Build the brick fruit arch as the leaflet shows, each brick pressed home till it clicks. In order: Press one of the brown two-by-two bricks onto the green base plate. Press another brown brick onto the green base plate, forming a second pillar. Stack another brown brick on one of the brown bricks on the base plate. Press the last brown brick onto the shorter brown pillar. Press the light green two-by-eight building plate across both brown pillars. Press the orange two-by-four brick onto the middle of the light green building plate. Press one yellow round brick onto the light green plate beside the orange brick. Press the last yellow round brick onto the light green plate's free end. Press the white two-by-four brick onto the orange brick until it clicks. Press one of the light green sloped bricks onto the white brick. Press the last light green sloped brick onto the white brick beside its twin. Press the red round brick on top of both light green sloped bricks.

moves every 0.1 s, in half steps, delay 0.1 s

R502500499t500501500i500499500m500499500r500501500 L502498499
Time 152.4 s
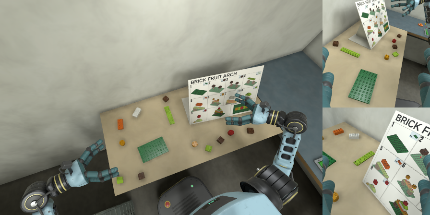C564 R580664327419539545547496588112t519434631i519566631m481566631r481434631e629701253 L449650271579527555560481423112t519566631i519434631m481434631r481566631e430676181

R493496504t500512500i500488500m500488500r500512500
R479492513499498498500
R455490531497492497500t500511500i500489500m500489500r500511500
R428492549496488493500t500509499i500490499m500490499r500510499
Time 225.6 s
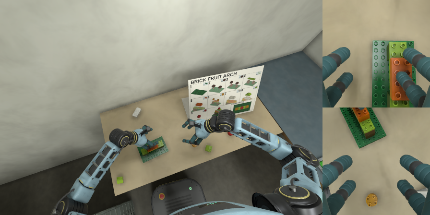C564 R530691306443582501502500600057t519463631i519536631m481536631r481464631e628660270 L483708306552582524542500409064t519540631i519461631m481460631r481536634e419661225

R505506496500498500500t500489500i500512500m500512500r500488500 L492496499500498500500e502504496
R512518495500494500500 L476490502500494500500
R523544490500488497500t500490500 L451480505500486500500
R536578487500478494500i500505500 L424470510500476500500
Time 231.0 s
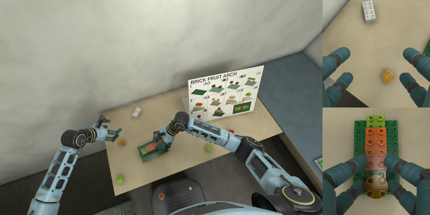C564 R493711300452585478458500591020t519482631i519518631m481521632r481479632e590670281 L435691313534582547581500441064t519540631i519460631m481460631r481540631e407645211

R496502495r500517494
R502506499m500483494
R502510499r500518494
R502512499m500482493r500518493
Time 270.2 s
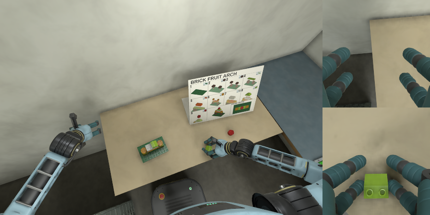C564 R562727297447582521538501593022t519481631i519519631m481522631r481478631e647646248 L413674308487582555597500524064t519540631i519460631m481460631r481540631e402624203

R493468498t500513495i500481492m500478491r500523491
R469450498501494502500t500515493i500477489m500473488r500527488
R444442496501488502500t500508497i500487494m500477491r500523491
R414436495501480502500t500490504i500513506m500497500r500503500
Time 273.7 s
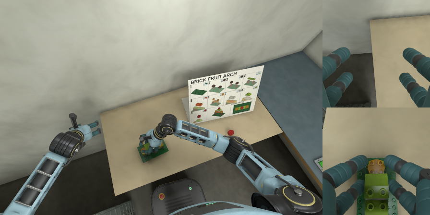C564 R477702293448582476459500591019t519482631i519518631m481521632r481479632e577670280 L413674308487582555597500524064t519540631i519460631m481460631r481540631e402624203

R504506499m500477491
R503510497r500523491
R503512497m500476491
R502514499m500476490
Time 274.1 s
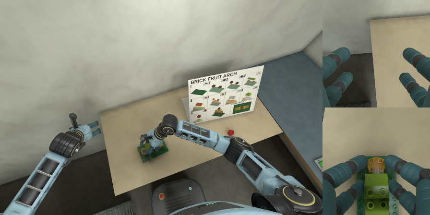C564 R478703293448582476459500591019t519482631i519518631m481521632r481479632e578670280 L413674308487582555597500524064t519540631i519460631m481460631r481540631e402624203

R502516499m500475490r500524490
R500520497
Rm500474490r500525490
Rm500474489
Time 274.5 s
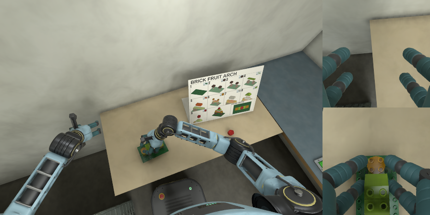C564 R478705293447582477459500591019t519482631i519518631m481521632r481479631e578670280 L413674308487582555597500524064t519540631i519460631m481460631r481540631e402623203

Rr500526490
Rm500473489
Rr500526489
Rm500472488r500527489
R500508497t500488500i500513500m500484492r500515493
R500502497t500476500i500524500m500498496r500501497e496506493
R500496497t500471500i500529500m500508499r500491499
R502492499m500513500r500486500
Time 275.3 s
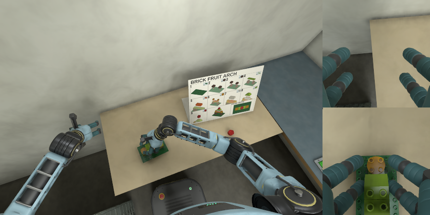C564 R478705293448582477459500591038t519473632i519526632m481522630r481479630e578670280 L413674308487582555597500524064t519540631i519460631m481460631r481540631e402624203

R504480499m500516501r500482501
R507468499m500519501r500481501
R520464501500504500500m500516501r500484501
R539470506500510500500m500512501
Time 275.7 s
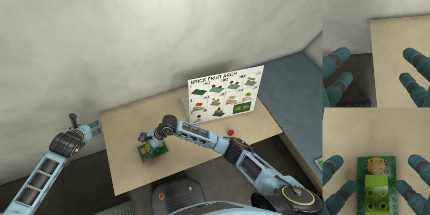C564 R478703293448582476459500591079t519452631i519547631m481536631r481463631e578670280 L413674308487582555597500524064t519540631i519460631m481460631r481540631e402624203

R563484512500520500500
R582496516502534499500m500503500
R594506520500542497500e589518471
R596512520500548497500e591518461
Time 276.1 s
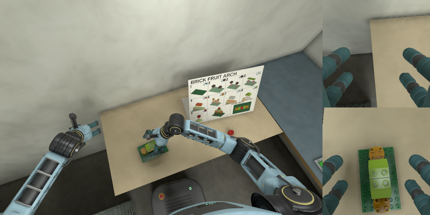C564 R486699295446582482469500595080t519452631i519548631m481547631r481453631e586671280 L413674308487582555597500524064t519540631i519460631m481460631r481540631e402624203

R596516520500550497500
R596516520500550497500
R599516520499550496500
R599516520499550496500
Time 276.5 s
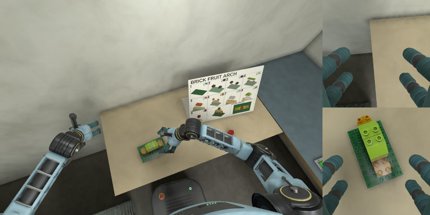C564 R503702299444583500500500600080t519452631i519548631m481548631r481452631e606673271 L413674308487582555597500524064t519540631i519460631m481460631r481540631e402623203

R599516520499552496500e577494452
R599516520500552497500e573492450
R599516520500552497500e570488450
R599516520500550497500e567482453
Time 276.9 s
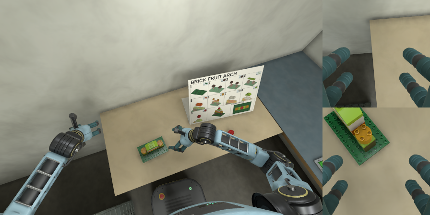C564 R518704303447584513525501597080t519452631i519548631m481548631r481452631e616673265 L413674308487582555597500524064t519540631i519460631m481460631r481540631e402623203

R600516522499550496500e563478454
R600516522499550496500
R600518522499550496500
R599518520497552497500
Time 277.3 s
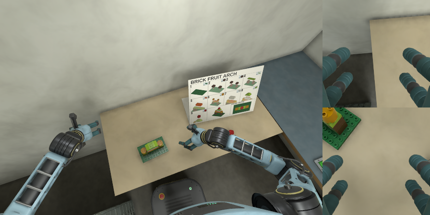C564 R534707307454585527552501586080t519452631i519548631m481548631r481452631e627669257 L413674308487582555597500524064t519540631i519460631m481460631r481540631e402624203

R599516520497552497500
R600516522497552497500
R600516522499552496500
R602518520499550496500e534470463
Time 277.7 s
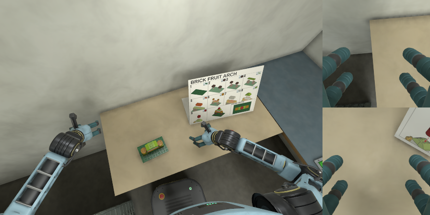C564 R550709311465586538574501567080t519452631i519548631m481548631r481452631e635664251 L413674308487582555597500524064t519540631i519460631m481460631r481540631e402624203

R602516520499550498500e530472464
R604516519499552498500
R604516519497552497500
R602516520497552497500
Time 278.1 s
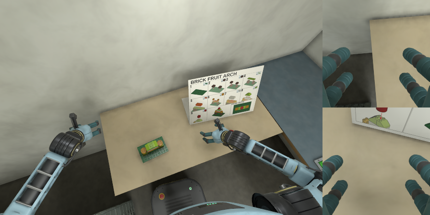C564 R567712315478587545590501543080t519452631i519548631m481548631r481452631e641658245 L413674308487582555597500524064t519540631i519460631m481460631r481540631e402624203

R602518520497552497500
R604518519497552497500
R602518518496552498500
R599516517497550500500
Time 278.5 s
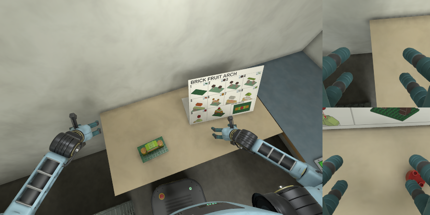C564 R584715319492588548599501515080t519452631i519548631m481548631r481452631e644655241 L413674308487582555597500524064t519540631i519460631m481460631r481540631e402624203

R587518515499544498500
R569522509499534498500
R544520505499524498500
R523514502
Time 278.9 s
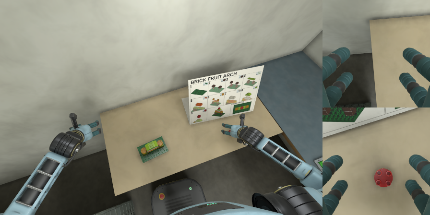C564 R599718322504588547599501490080t519452631i519548631m481548631r481452631e645654238 L413674308487582555597500524064t519540631i519460631m481460631r481540631e402624203

R510506499
hold
hold
hold
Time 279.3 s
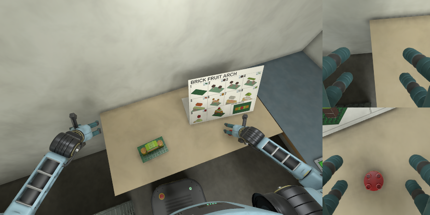C564 R602720322507588546599500484080t519452631i519548631m481548631r481452631e644655238 L413674308487582555597500524064t519540631i519460631m481460631r481540631e402624203

R497516503500498500500t500505500i500495500m500495500r500505500
R492534507t500511500i500489500m500489500r500511500
R494540505t500511500i500489500m500488500
R497534503t500511500i500489500m500489500r500511500
R500520500t500511500i500489500m500488500r500511500
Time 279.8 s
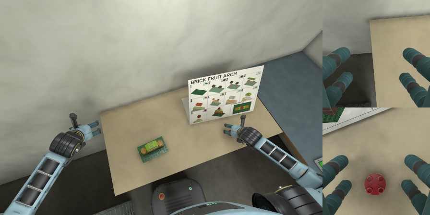C564 R601724323507589546599500485064t519460631i519540631m481540631r481460631e642658238 L413674308487582555597500524064t519540631i519460631m481460631r481540631e402624203

Rt500512500i500488500m500488500r500512500
Rt500512500i500488500m500488500r500512500
Rt500512500i500487500m500488500r500513500
Rt500504499i500494499m500494499r500506499
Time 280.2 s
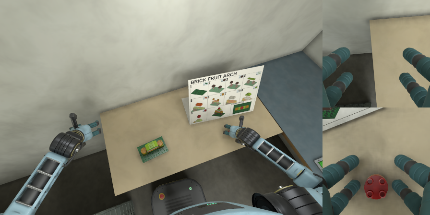C564 R601727323507588546599500485039t519473632i519528632m481527631r481472632e642659238 L413674308487582555597500524064t519540631i519460631m481460631r481540631e402624203

R500496497t500512496i500482494m500482494r500518494
R497482497t500504499i500494498m500494498r500507498e500500497
R492468497502498499500t500511497i500485495m500483494r500518494
R474460494502490499500t500513495i500481492m500473489r500527489
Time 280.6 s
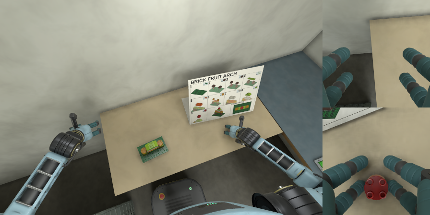C564 R601726323507588546599500485014t519485629i519514629m481521631r481478631e642659238 L413674308487582555597500524064t519540631i519460631m481460631r481540631e402624203

R451458489500480500500t500512495i500483492m500474489
R429462485500468500500t500492503i500510504m500497500r500503500
R413466482500458500500i500514506m500496500
R405470479500452500500r500504500
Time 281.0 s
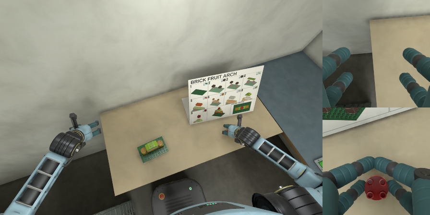C564 R594720322503588547600500494000t519491627i519505625m481521631r481479631e642657240 L413674308487582555597500524064t519540631i519460631m481460631r481540631e402624203

R402470479501450502500m500494500r500506500
R401472477500448503500m500493499r500507499
R400472478500448503500
R400472478498448501500m500492498r500508498
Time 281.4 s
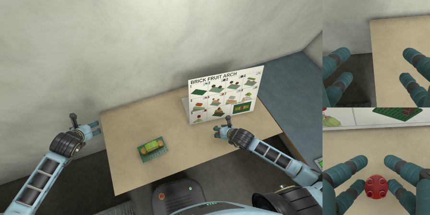C564 R578715318491588546598499521019t519482631i519517631m481522632r481478632e642658244 L413674308487582555597500524064t519540631i519460631m481460631r481540631e402624203

R400472478500448500500m500491498r500509498
R401472477500448500500r500510497
R400472476500446503500m500490497e462532535
R401472474500446503500r500511497e456532535
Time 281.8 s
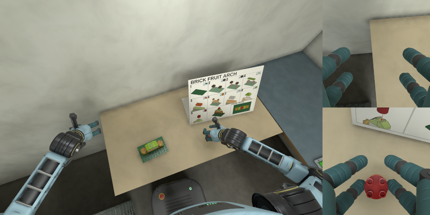C564 R559710314477588540586499552020t519482631i519518631m481522632r481478632e636663251 L413674308487582555597500524064t519540631i519460631m481460631r481540631e402624203

R403472476500448503500m500489497r500511496
R403472476500448500500m500488497r500512496
R403474476500448500500m500488496
R403474476498448501500m500487496r500513496
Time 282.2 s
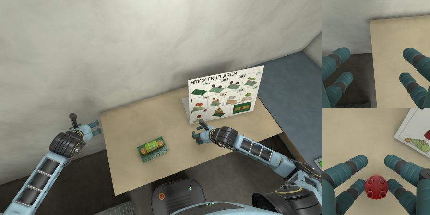C564 R545706311467588533570499572020t519482631i519518631m481521632r481479632e630667256 L413674308487582555597500524064t519540631i519460631m481460631r481540631e402623203

R403472476500448503500m500486496
R403472476500448503500m500486495r500514495
R404472474501448502500m500485495e424518550
R404472474500448500500r500515495
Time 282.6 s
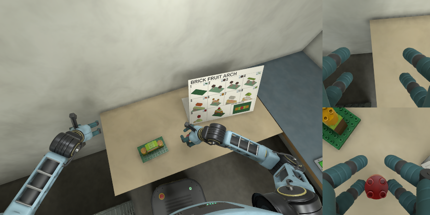C564 R528702307459588521546500589020t519482631i519518631m481521632r481479632e620670265 L413674308487582555597500524064t519540631i519460631m481460631r481540631e402623203

R404472474500448500500m500484495r500516495
R404472474498448501500m500484494r500516494
R407472475500448503500m500483494r500517494
R407472475500450503500
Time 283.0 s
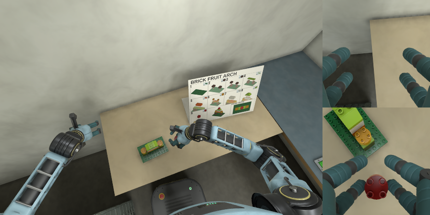C564 R512698302455589508517500598020t519482631i519518631m481521632r481479632e606672273 L413674308487582555597500524064t519540631i519460631m481460631r481540631e402624203

R407472475501450502500r500518494e408488540
R407474475500450500500m500482493e404484535
R407476475500448500500r500519493e401480530
R411486476498450501500m500481493
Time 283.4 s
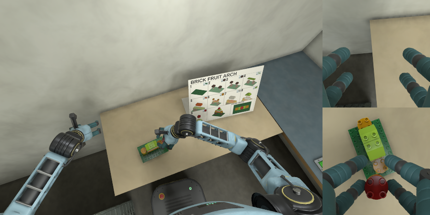C564 R496694298454589495489500599020t519482631i519518631m481521632r481479632e591670280 L413674308487582555597500524064t519540631i519460631m481460631r481540631e402624203

R419500477500454503500r500520493
R443518483500466503500m500480492
R468530488501478502500r500521492
R489528494501488502500m500479492
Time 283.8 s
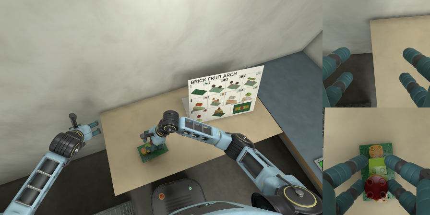C564 R482693294457588482463500593020t519482631i519518631m481521632r481479632e577666284 L413674308487582555597500524064t519540631i519460631m481460631r481540631e402623203

Rr500522492
Rm500479491r500523491
Rm500478491
hold
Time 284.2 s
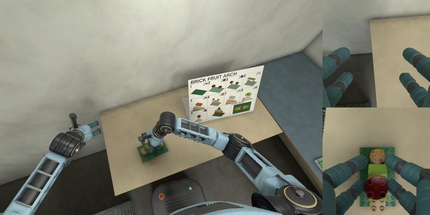C564 R481697293458588480458500591020t519482631i519518631m481521632r481479632e576667283 L413674308487582555597500524064t519540631i519460631m481460631r481540631e402623203

Rm500477491r500524490
R503500500
R501500502r500525490
R500504503m500476490
R501506502r500526489
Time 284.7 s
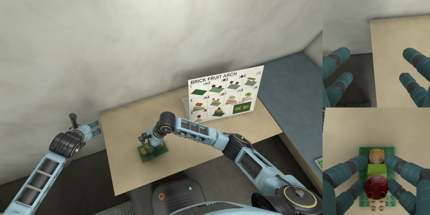C564 R481697294457588480458500591020t519482631i519518631m481521632r481479632e576667283 L413674308487582555597500524064t519540631i519460631m481460631r481540631e402623203

R500510500m500475490
R502512499r500527489
R502514499m500474489
R500516497r500528488
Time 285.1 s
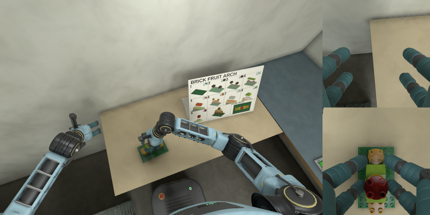C564 R480699294457588480458500591020t519482631i519518631m481521632r481479632e576667283 L413674308487582555597500524064t519540631i519460631m481460631r481540631e402623203

R500518497
Rm500473489
Rm500473488r500529487
hold
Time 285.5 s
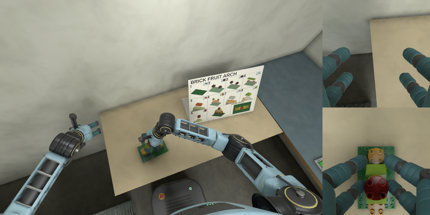C564 R480700294457588481458499591020t519482631i519518631m481520631r481479631e576667283 L413674308487582555597500524064t519540631i519460631m481460631r481540631e402623203

Rm500472488
Rr500530487
R502508499t500493500i500507500m500478490r500524489
R502504499t500481500i500519500m500490494r500511494
R502498499t500479500i500521500m500497496r500505495
Ri500517500m500500497r500501497
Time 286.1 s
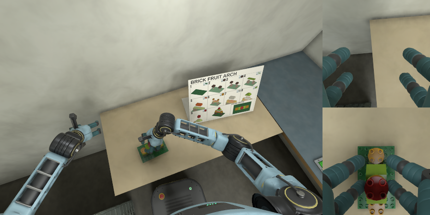C564 R480700294458588481458500591040t519471631i519527631m481521630r481479630e575667283 L413674308487582555597500524064t519540631i519460631m481460631r481540631e402624203

R502496499m500503499r500499498
R503492497m500506500r500495500
R503486497m500508501r500492501
R503472497m500512502r500490501
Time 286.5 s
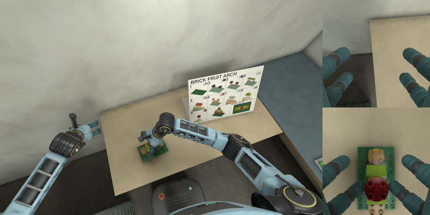C564 R480700294457588480458500591063t519460631i519539631m481524629r481477629e576667283 L413674308487582555597500524064t519540631i519460631m481460631r481540631e402624203

R500460503m500513502r500487502
R492458525r500489501e478482511
R484466546r500492501
R483484551m500503500r500495501
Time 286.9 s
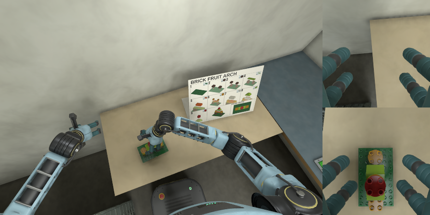C564 R479694296457588480458500591064t519460631i519540631m481538631r481463630e573664285 L413674308487582555597500524064t519540631i519460631m481460631r481540631e402623203

R487496543
R492506525
R498510510
R500516503
